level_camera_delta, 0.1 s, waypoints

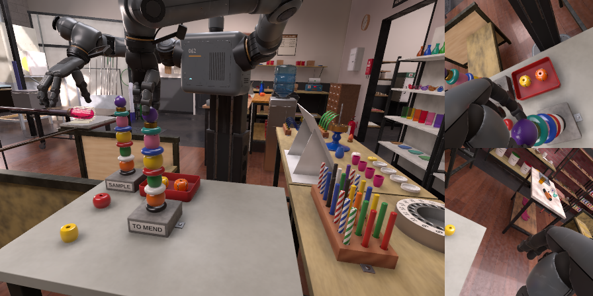R -473 93 729, 0 100 0, -43 0 -90, 96, tips 17 -13 122, 29 106 123, 6 107 125, -18 107 121. L -174 92 552, -1 91 -41, 16 -40 -90, 16, tips 14 -24 123, 26 -69 124, 6 -44 65, -13 -42 57. Camera 401, 1 31 95, 100 -3 0

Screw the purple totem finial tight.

R500500500500500500500 L505500502500606500486t507473492i498526490m500500499r500500499
